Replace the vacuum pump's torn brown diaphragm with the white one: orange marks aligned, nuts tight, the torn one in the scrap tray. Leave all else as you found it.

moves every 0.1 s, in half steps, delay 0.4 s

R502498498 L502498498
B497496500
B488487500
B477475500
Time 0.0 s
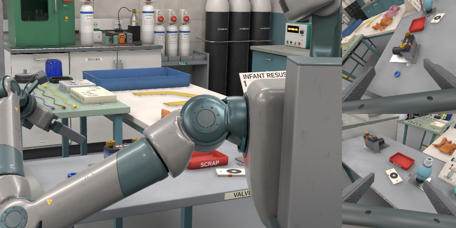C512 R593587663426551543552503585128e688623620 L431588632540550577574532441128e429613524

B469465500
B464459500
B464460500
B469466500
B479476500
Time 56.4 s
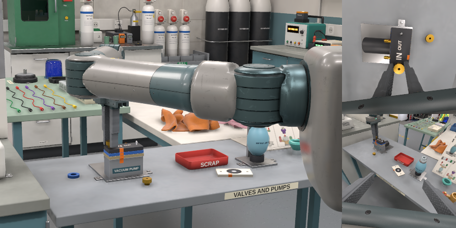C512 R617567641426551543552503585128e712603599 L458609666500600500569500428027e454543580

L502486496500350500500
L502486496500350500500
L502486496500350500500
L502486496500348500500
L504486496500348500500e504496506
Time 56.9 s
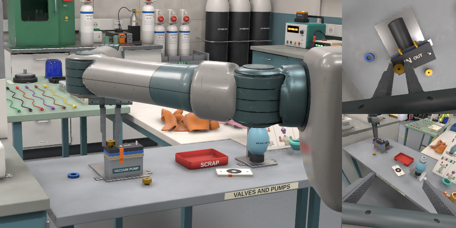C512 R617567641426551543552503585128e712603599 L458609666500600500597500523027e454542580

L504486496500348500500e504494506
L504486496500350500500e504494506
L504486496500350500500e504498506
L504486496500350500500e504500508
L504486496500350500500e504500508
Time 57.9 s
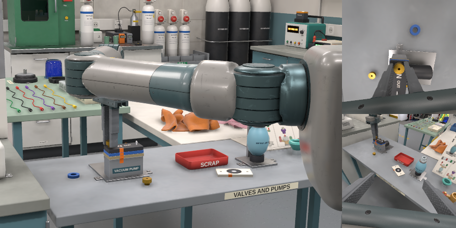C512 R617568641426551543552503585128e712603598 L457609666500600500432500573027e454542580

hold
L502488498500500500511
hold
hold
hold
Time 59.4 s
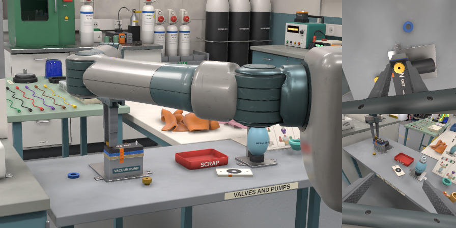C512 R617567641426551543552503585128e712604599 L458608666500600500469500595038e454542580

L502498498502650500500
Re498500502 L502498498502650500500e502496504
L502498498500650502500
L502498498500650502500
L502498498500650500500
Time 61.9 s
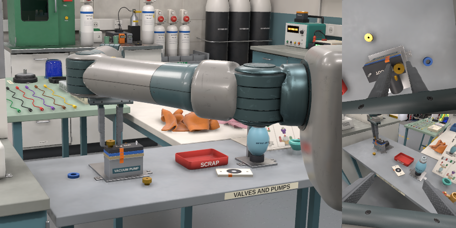C512 R617567641426551543552503585128e712603599 L458609666500600500404500472033e454542581

L502496498500454500500
L502496498500408500500
L502496498500374500500
L502494498502358500500
Re498502502 L502494498502352500500e502496504
L502494498502350500500
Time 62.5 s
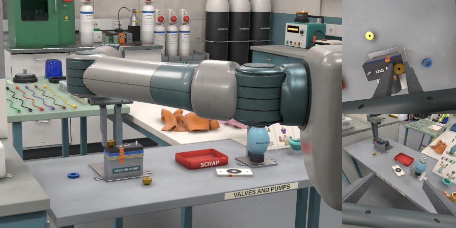C512 R617567641426551543552503585128e712603599 L458609666500600500408500460027e454542581

L502492498502350500500
L502492498502350500500
L502492496502350500500
L502490496502350500500
L502490496500348500500
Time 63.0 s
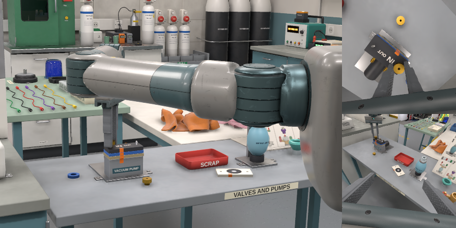C512 R617567641426551543552503585128e712604599 L458609666500600500482500402027e454542581

L502490496500348500500e502496506
L502488496500348500500e506496506
L502488496500350500500e504494504
L502488496500350500500e504498506
L502488496500350500500e504498506
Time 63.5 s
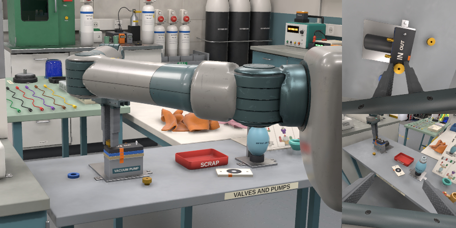C512 R617567641426551543552503585128e712604599 L458609666500600500576500435027e454542580

L502488496500350500500e504498504
L502488496500350500500e504498506
L502488496500350500500e504500506
L502488496500348500500e504500506
L502488496500348500500e506496508
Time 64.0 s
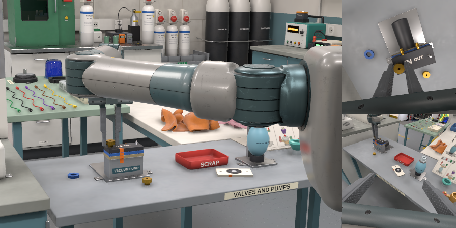C512 R617567641426551543552503585128e712603599 L458609666500600500594500533027e454542580

L502488496500348500500
L502488496500350500500
L502488496500350500500
L502488496500350500500
L502488496500356500500
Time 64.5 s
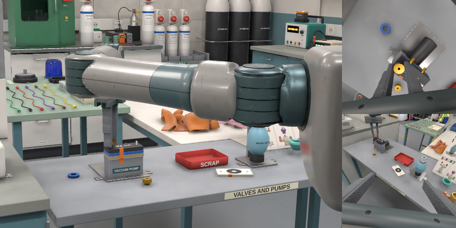C512 R617567641426551543552503585128e712603599 L457609666500600500518500598027e454542580

L502488496500396500500
L502488498500440500500
hold
hold
hold
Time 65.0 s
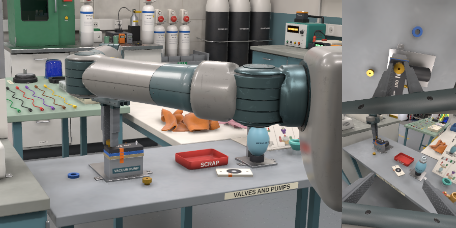C512 R617567641426551543552503585128e712604599 L458609666500600500425500567027e454542580

hold
L502488496500500500511
hold
hold
L502500498
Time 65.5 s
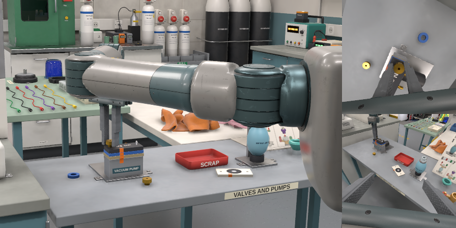C512 R617567641426551543552503585128e712604599 L458609666500600500415500553027e454542580

L502502498500526500500
L502500498500570500500
L502498498500612500500
L502498498500636502500e504498508
L502498498500646502500
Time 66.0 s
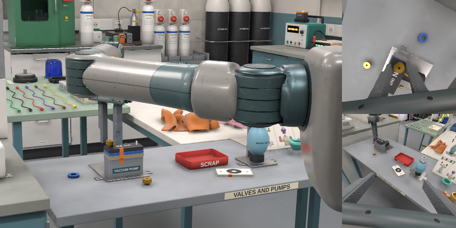C512 R617567641426551543552503585128e712604599 L457608666500600500415500553038e454542580

L502500498500650500500
L502500498500650500500
L502500498500650500500
L502498498500650500500
L502498498500650500500e502498506
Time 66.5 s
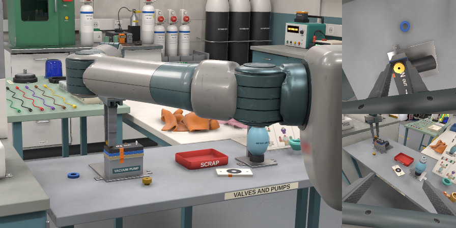C512 R617567641426551543552503585128e712603599 L458608666500600500468500595038e454542580

L502498498500650500500
L502498498502650500500
L502498498502652500500
L502498498500652500500
L502498498500650500500
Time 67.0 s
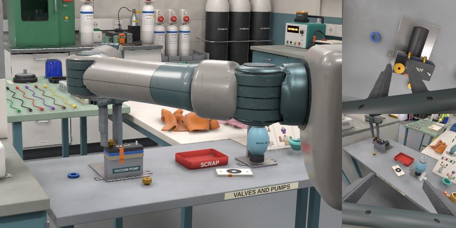C512 R617567641426551543552503585128e712603598 L458609666500600500574500568038e455542581

L502498498500650500500
L502498498500650500500e502498506
L502498498500650500500
L502496498500650500500
L502496498500650500500
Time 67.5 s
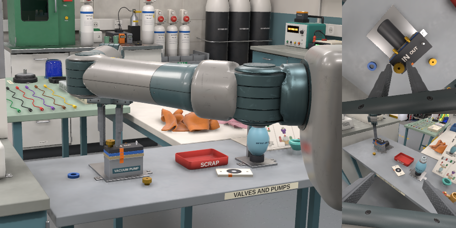C512 R617567641426551543552503585128e712603598 L458609666500600500595500470038e454542581

L502496498500650500500
L502498498500650500500
L502496498500650500500e502498506
L502496498500650500500
L502496498500652500500
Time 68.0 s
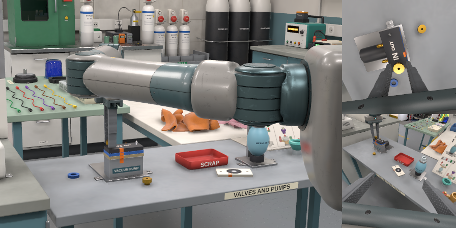C512 R617567641426551543552503585128e712603599 L458609666500600500522500402038e454542580

L502496498500652500500
L502498498500626500500
L502498498500580500500
hold
hold
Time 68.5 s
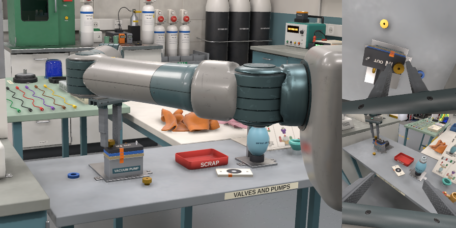C512 R617567641426551543552503585128e712603599 L458609666500600500427500432038e454542581

L502496498502504502462
hold
hold
L502496496500500500500
L502496496500474500500
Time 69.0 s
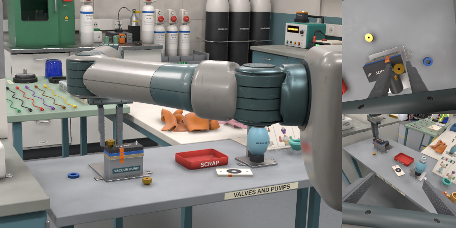C512 R617567641426551543552503585128e712603599 L458609666500600500404500471038e455543581

L502496498500430500500
Re498502502 L502494498500388500500e504494506
L502494498500364500500
L502494498500354500500
L502492498500350500500
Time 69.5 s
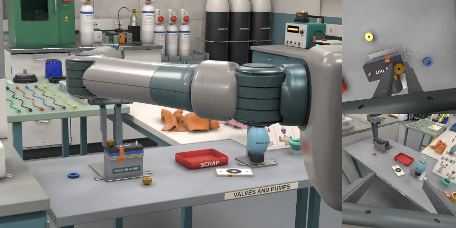C512 R617567641426551543552503585128e712603599 L458609666500600500406500466026e454543580

L502492496500350500500
L502492496500350500500
L502490496500350500500
L502490496500350500500e502496506
L502490496500350500500e504494506
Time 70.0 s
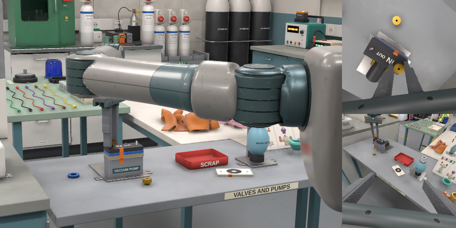C512 R617567641426551543552503585128e712604599 L458609666500600500472500404026e454542580

L502488496500350500500e506494506
L502488496500348500500e506496506
L502488496500348500500e504498506
L502488496500348500500e504498506
L502488496500350500500
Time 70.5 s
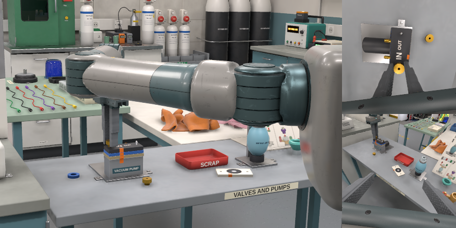C512 R617567641426551543552503585128e712603599 L458609666500600500569500427026e454542580

L502488496500350500500
L502488496500350500500
L502488496500350500500
L502486496500350500500
L502488496500350500500
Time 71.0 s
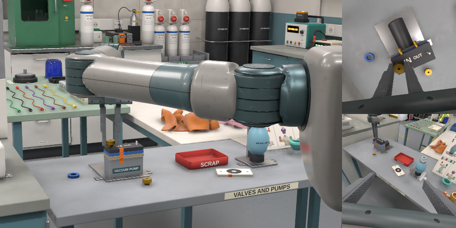C512 R617567641426551543552503585128e712604599 L458609666500600500597500524026e454542580

Re500502500 L502488496500348500500e504494508
L502488496500348500500
L502488496500348500500
L502488496500350500500
L502488496500350500500
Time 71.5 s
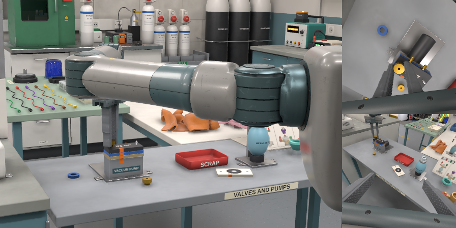C512 R617567641426551543552503585128e712604599 L458609666500600500529500596026e454542580

L502488496500374500500
L502488496500418500500
hold
hold
hold
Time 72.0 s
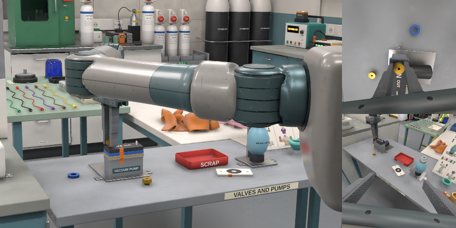C512 R617567641426551543552503585128e712603599 L458609666500600500432500573026e454542580

hold
L502488496500500500512
hold
hold
hold
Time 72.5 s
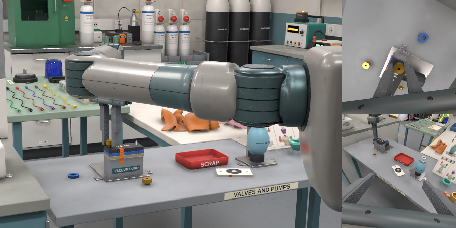C512 R617567641426551543552503585128e712603599 L458609666500600500415500553026e454542580

L502500500500508500500
L502498500500548500500
L502498498500592500500e504496508
L502498498500628502500
L502498498500642502500
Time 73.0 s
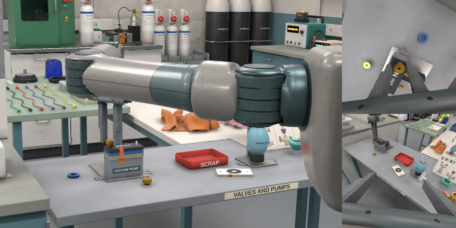C512 R617567641426551543552503585128e712604599 L457608666500600500415500553038e454542580

L502500498500648502500
L502498498500650500500
L502498498500650500500
L502498498500650500500
L502498498500650500500
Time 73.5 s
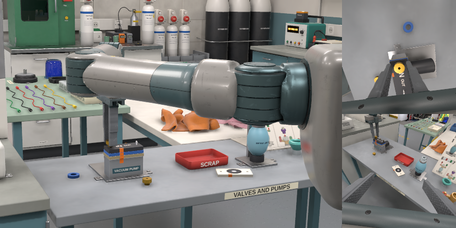C512 R617567641426551543552503585128e712603598 L458608666500600500468500595038e454542580

L502498498500650500500e502498506
L502500498500650500500
L502500498500650500500
L502498498500650500500
L502498498500652500500
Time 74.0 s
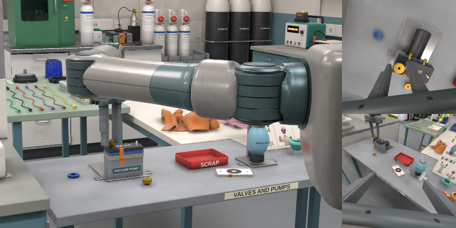C512 R617567641426551543552503585128e712603598 L458608666500600500566500575038e454542581

L502498498500652500500
L502498498500650500500
L502496498500650500500e502498506
L502496498500650500500
L502496498500650500500
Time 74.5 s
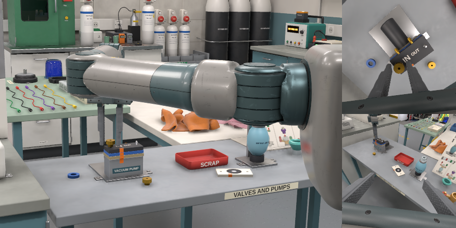C512 R617567641426551543552503585128e712603598 L457609666500600500600500491038e455542581

L502496498500650500500
L502496498500650500500
L502498498500650500500
L502498498500650500500e502498506
L502498496500650500500
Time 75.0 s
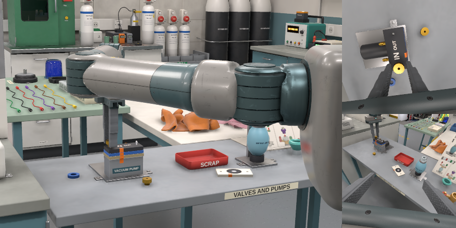C512 R617567641426551543552503585128e712603598 L458609666500600500532500405038e454542581

L502496498500650500500
L502496498500644500500
L502496498500604500500
L502496498500560500500
hold
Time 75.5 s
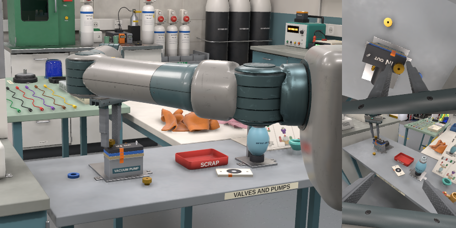C512 R617567641426551543552503585128e712603599 L458609666500600500434500425038e454542580

L502496498500508502462
hold
hold
hold
L502498498500492500500
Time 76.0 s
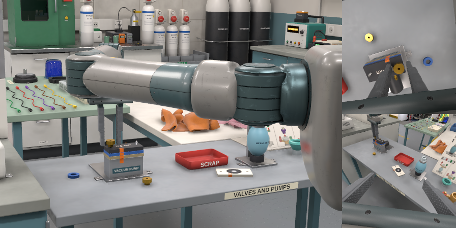C512 R617567641426551543552503585128e712603599 L458609666500600500404500472034e454542580

L502496498500454500500
L502496498500408500500
L502496498500374500500e502496504
L502494498500358500500
L502494498500354500500
L502494498500352500500
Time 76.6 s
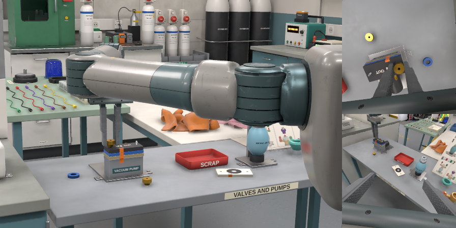C512 R617567641426551543552503585128e712603599 L458609666500600500406500466026e454542581

L502492498500352500500
L502492496500352500500
L502492496500352500500
Re498502502 L502490496500352500500e504494506
L502490496500352500500
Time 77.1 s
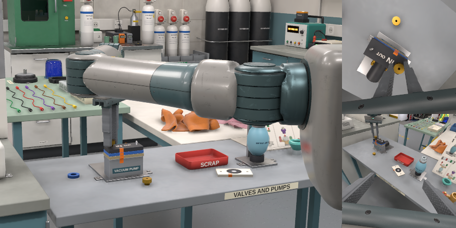C512 R617567641426551543552503585128e712603598 L458609666500600500471500404025e454542581

L502490496500352500500
L502488496500352500500
L502488496500352500500
L502488496500352500500
L502488496500350500500
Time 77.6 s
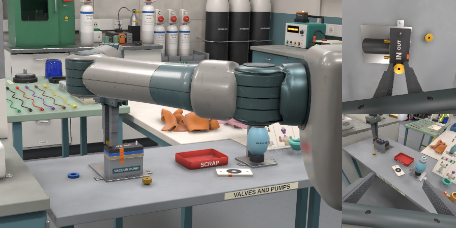C512 R617568641426551543552503585128e712603598 L458609666500600500567500426025e454542580

Re498502502 L502488496500350500500e506494508
L502488496500352500500e504494508
L502488496500352500500e506492508
L502488496500352500500
L502488496500352500500
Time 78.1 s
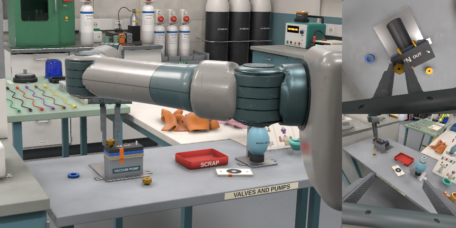C512 R617567641426551543552503585128e712603599 L458609666500600500598500519025e454542580

L504488496500352500500
L504488496500352500500
L504488496500352500500
L504488496500352500500
L502488496500358500500
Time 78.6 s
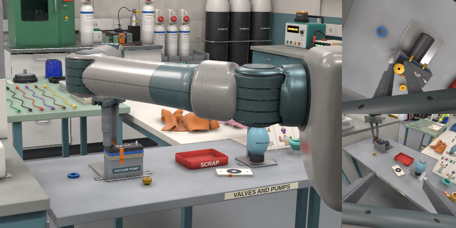C512 R617567641426551543552503585128e712603599 L457608666500600500534500594025e454542580

Re498502500 L502488496500396500500e504494508
hold
hold
hold
hold
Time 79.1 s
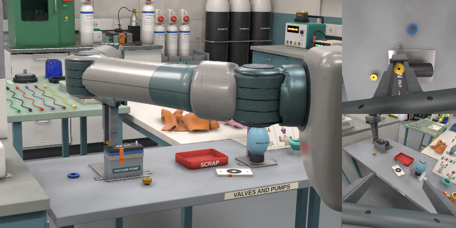C512 R617567641426551543552503585128e712603599 L457608666500600500438500578025e454542580

hold
L504478494500502500500
L508458488500506500500
L519456468500518500500
L531472445500530500500
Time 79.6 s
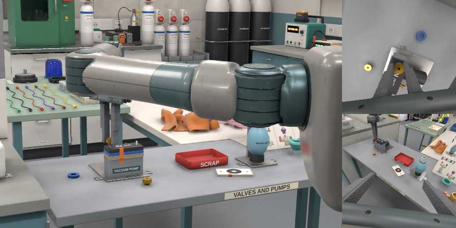C512 R618567641426551543552503585128e712603599 L458607666500600500420500560025e454541580

L539490429500542500500
L541500423500546500500
L543506421498548500500
L541510425498548498500
L535520435498548498500
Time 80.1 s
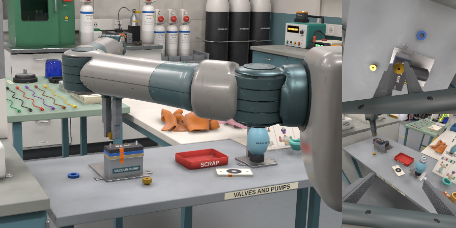C512 R617567641426551543552503585128e712604599 L460602662500600500425500566025e452539577

L527534450498548498500
L517550468500548500500
L512562484500550500500
L506570492500550500500
L504574496500548500500
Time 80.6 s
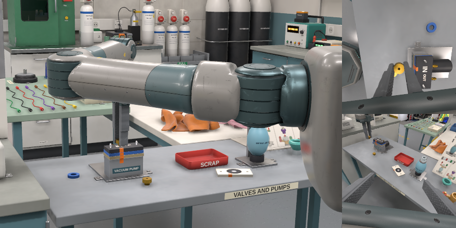C512 R617567641426551543552503585128e712604599 L467604648500600500450499587025e446541565

L502576498500548500500
L502574498500546500500e504514510
L502568498502542500500
L502560498502534500500
L502548498502522500500
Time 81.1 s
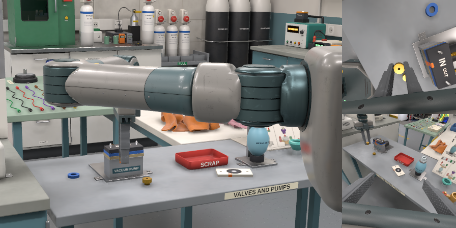C512 R617567641426551543552503585128e712604599 L470616644500600500482500598025e445545562

L502538498500512500500
L502524498
hold
hold
L500500498500500500521
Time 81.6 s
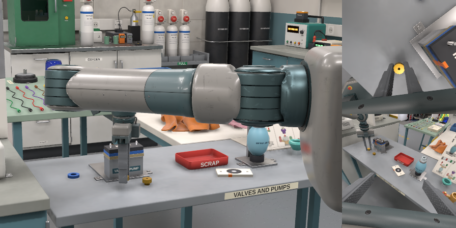C512 R617567641426551543552503585128e712604599 L470630644500600500509500600025e446548563

hold
hold
L502496498
hold
hold
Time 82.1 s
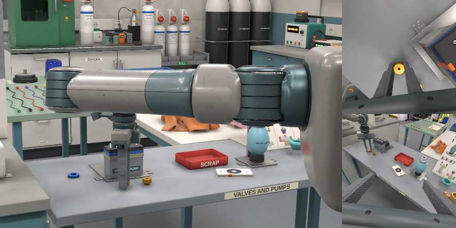C512 R618567641426551543552503585128e712604599 L470634644500600500511500599036e446549564

L502478498502512500500
L502460500502526500500
L502440500500540500500
L502430498500546502500
L502424498500550502500
L502422498500552500500
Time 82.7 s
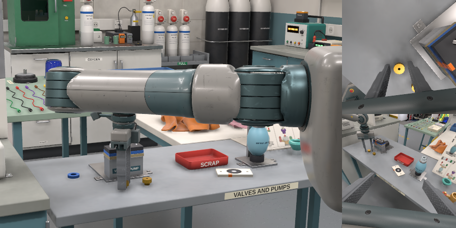C512 R617567641426551543552503585128e712604599 L470633644500600500513500599046e446549564

L502422498500552500500
L502424500502552502500
L502434508508546508500
L500446518518540516500
L500460528526532522500
